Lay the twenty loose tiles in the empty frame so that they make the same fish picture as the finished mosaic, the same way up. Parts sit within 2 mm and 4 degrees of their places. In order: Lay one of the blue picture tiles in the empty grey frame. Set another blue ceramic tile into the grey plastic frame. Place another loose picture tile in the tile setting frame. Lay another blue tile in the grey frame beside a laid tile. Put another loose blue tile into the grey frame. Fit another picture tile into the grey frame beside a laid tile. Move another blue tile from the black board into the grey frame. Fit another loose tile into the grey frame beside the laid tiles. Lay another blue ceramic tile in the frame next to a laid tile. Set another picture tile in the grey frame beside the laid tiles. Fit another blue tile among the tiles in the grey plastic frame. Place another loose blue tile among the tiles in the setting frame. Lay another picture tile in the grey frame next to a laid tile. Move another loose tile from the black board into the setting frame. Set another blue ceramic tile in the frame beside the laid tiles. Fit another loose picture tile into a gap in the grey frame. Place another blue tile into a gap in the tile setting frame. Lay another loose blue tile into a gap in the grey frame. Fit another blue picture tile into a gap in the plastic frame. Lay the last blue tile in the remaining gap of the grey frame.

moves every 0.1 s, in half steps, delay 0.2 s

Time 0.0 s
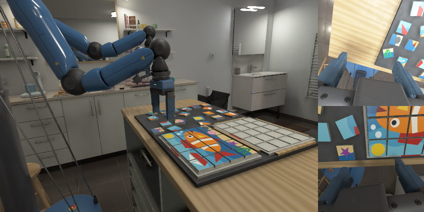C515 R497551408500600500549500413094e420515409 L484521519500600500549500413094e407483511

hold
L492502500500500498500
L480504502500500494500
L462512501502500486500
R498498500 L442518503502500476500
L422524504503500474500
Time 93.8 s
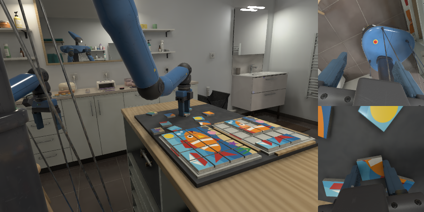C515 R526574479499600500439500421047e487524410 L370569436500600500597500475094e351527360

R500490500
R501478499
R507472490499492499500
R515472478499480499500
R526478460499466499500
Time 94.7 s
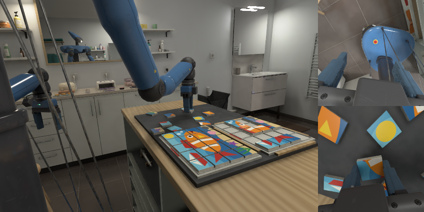C515 R534566469501600500467500405047e489526404 L370569436500600500597500475094e351527360

R571496400494410497500
R571498400494410497500
R571500400493408498500
R572500401493408498500
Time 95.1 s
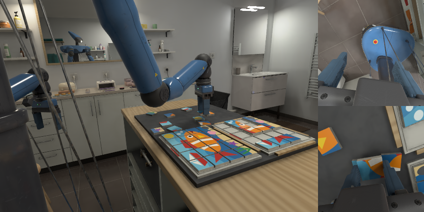C515 R550564447503600499533498406047e491528395 L370569436500600500597500475094e351527360

R573500400493410498500
R572500398493410498500
R573498400493410498500
R571498402493410498500
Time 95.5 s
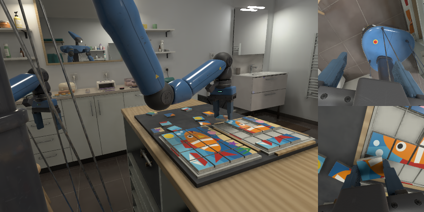C515 R566565425505600497585494448047e496528388 L370569436500600500597500475094e351527360

R566500406492416500500
R557504420492428500500
R545506440493444498500
R530508459496462498500
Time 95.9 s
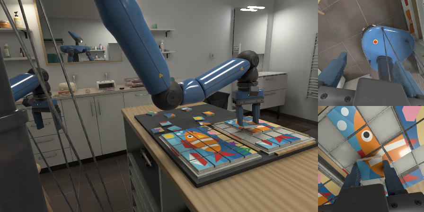C515 R581565404507600497599493511047e503526383 L370569436500600500597500475094e351526360

R518508475499476499500
R507504490
hold
hold
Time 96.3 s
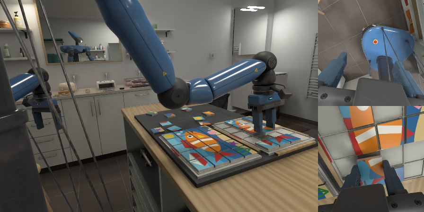C515 R587567396509600496593493536047e505525381 L370569436500600500597500475094e351527360

hold
hold
R499510501
R499518501499498501500
R499518501
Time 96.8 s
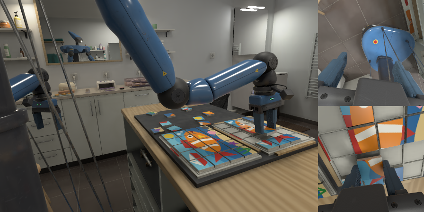C515 R587567396509600496593493536047e505525381 L370569436500600500597500475094e351526360

R500512500
R496508501
R494504503501500501500
R497504503505500509500
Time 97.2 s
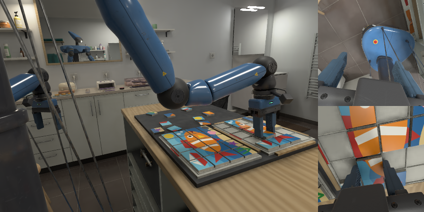C515 R587571396508600496593494537047e505526381 L370569436500600500597500475094e351527360

R500506500508500517510
R500504500507500513509
hold
hold
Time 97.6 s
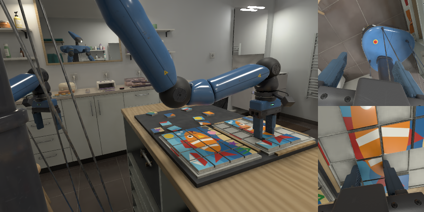C515 R586572396500600500593500537049e509524380 L370569436500600500597500475094e351526360

hold
R499490499
R500480500
R498476510500494500500
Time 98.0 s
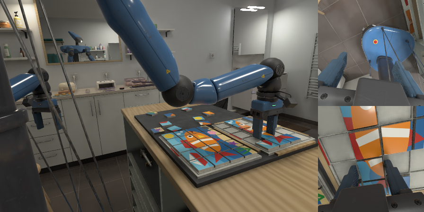C515 R586571396500600500593500537056e508524380 L370569436500600500597500475094e351527360

R492476524500488500500
R485478543500476500500
R478484564499466501500
R471490587500454500500
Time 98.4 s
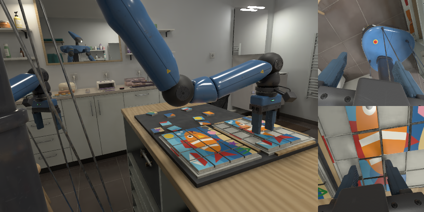C515 R585566400500600500590500543056e508524382 L370569436500600500597500475094e351527360

R465494603500444500500
R462498609500440500500
R463500610500440500500
R463500610501440501500
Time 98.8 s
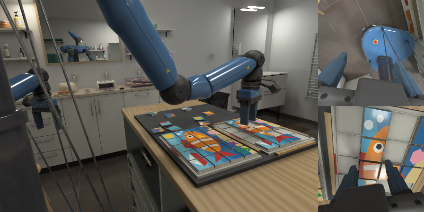C515 R578565420500600499568500573056e506523390 L370569436500600500597500475094e351527360

R461498612501438501500
R461498612501438501500
R463500610501440499500
R462504609501442499500
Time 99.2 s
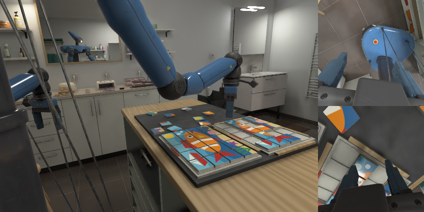C515 R569565444499600499527501596056e505520401 L370569436500600500597500475094e351527360

R463508602501444501500
R471510587501452501500
R477510567501464499500
R484508545501476499500
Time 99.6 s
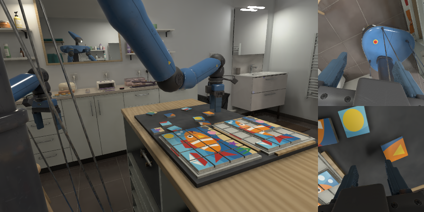C515 R561566467499600499483501599056e505515413 L370569436500600500597500475094e351526360

R490508525501486501500
R497504511501494501500
hold
hold
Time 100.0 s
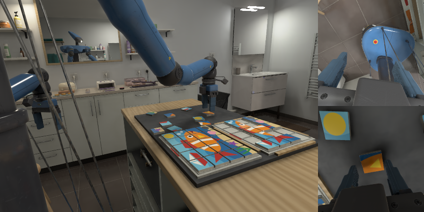C515 R558568476499600499467500595056e505512417 L370569436500600500597500475094e351526360

hold
R499510499
R499520499
R500522497
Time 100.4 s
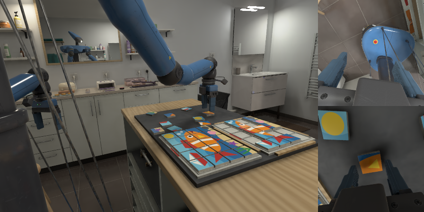C515 R558569476500600500467500595056e505512417 L370569436500600500597500475094e351526360

R501518499
R500512500
R500506500501498499480
R500502500
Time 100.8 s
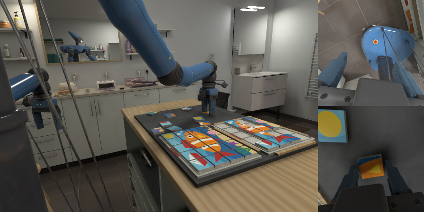C515 R558573476499600500467500595056e505513417 L370569436500600500597500475094e351527360

R500500500500500500500
hold
hold
hold
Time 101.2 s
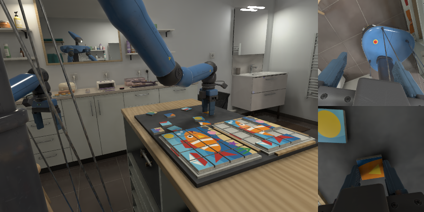C515 R558573476500600500467500594047e505513416 L370569436500600500597500475094e351527360

R500498500
R499488499
R499478499500502500500
R503474494500510500500
R508472488499520499500
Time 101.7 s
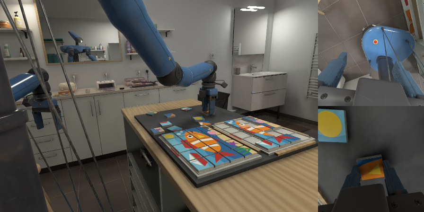C515 R558571476500600500467500595047e504513416 L370569436500600500597500475094e351527360

R512476478499536499500
R518480470499552499500
R526484457499572499500
R532488449499586496500
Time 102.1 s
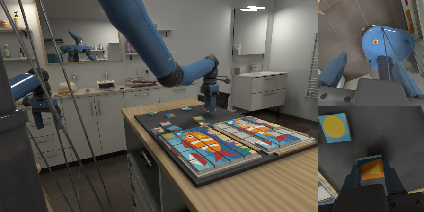C515 R560566472501600500494501600047e505514414 L370569436500600500597500475094e351527360

R533494445499594496500
R532498446500594494500
R533500445502594496500
R533500445502596496500
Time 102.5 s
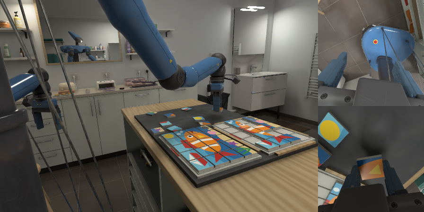C515 R568564460503600498559500581047e506516409 L370569436500600500597500475094e351527360

R532498446500596494500
R532500446502594493500
R533500445502594493500
R533500445503594494500
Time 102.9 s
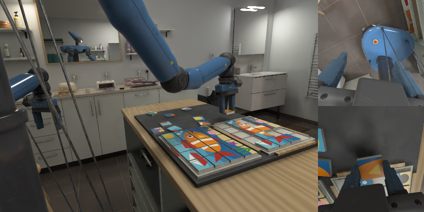C515 R575564448506600497598495521047e508518403 L370569436500600500597500475094e351527360

R532498446505596493500
R532498446503594492500
R532498446505592490500
R530500447506588492500
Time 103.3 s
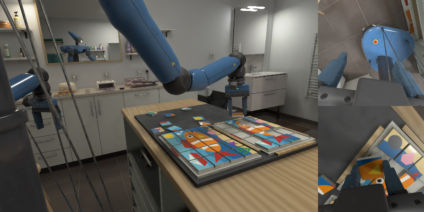C515 R582564436507600495587491451047e510518399 L370569436500600500597500475094e351527360

R526502457505574493500
R520504468503558494500
R514506479503540494500
R508508488503524497500
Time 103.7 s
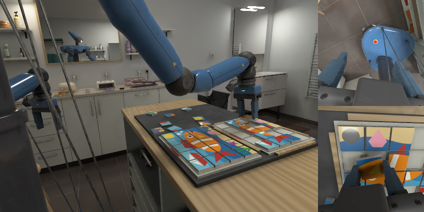C515 R588565427509599493546490412047e512518395 L370569436500600500597500475094e351526360

hold
R500500497500502500500
hold
hold
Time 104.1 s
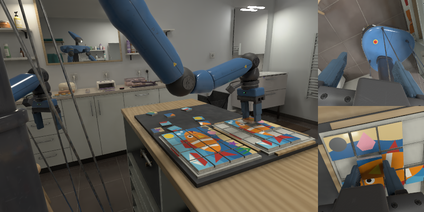C515 R589566425510599493536490407047e512519394 L370569436500600500597500475094e351526360

R500508500
R499518499499500499500
R499518499
R500514500
R496508501
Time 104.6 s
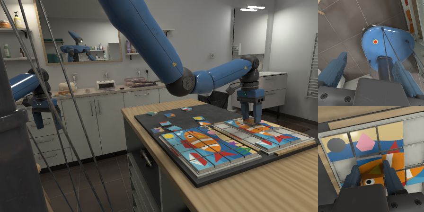C515 R589569425510599493536490407047e512519394 L370569436500600500597500475094e351527360

R493504501499500501500
R496502501497500508500
R499504501495500513510
R500504500498500510509
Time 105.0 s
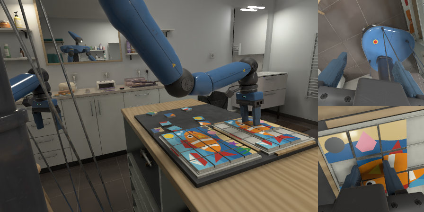C515 R589570425510599492536489407047e512518395 L370569436500600500597500475094e351526360

R500502500498500504500
hold
hold
R500490500
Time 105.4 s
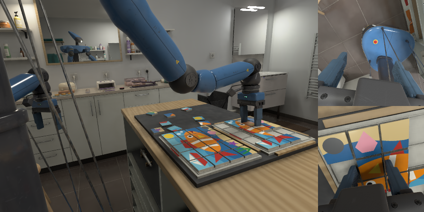C515 R589571425504599490536489407057e515516396 L370569436500600500597500475094e351527360

R497480500
R490474507501502499500
R480476513503504500500
R464480525501506501500
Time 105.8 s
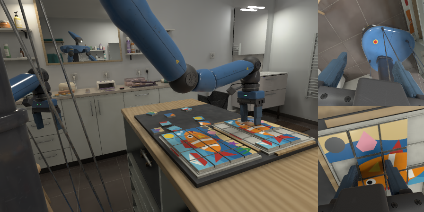C515 R588568425504599490536489407056e514517396 L370569436500600500597500475094e351527360

R448486537503508500500
R427494551504510502500
R413498562506512503500
R407498564507514502500
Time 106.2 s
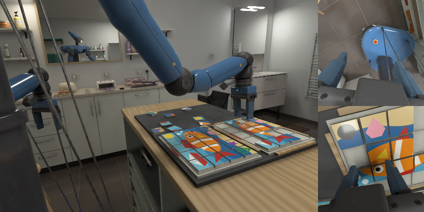C515 R579565432504600492531491405056e507521397 L370569436500600500597500475094e351527360

R407500564507514502500
R408506563506514503500
R411510560506512503500
R426510552506510503500
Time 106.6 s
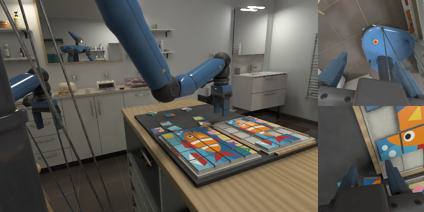C515 R558565446502600496521496402056e496525399 L370569436500600500597500475094e351527360

R445510540504508502500
R461512525501506501500
R477508516501504501500
R490504507
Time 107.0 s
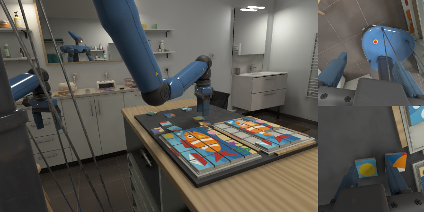C515 R543567456500600499514499401056e490527399 L370569436500600500597500475094e351527360

hold
hold
hold
R500512500500504500500
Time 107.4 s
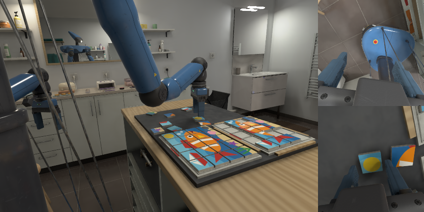C515 R541568457500600500513500401056e489528399 L370569436500600500597500475094e351527360

R501522499500506500500
R501524499
R500518500
R500512500
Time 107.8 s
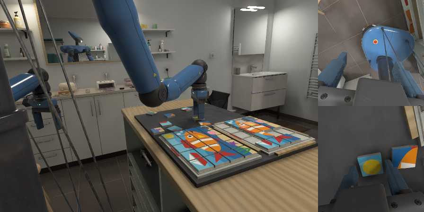C515 R541572457500600500510500401056e489528399 L370569436500600500597500475094e351527360

R500508500500500500480
hold
hold
hold
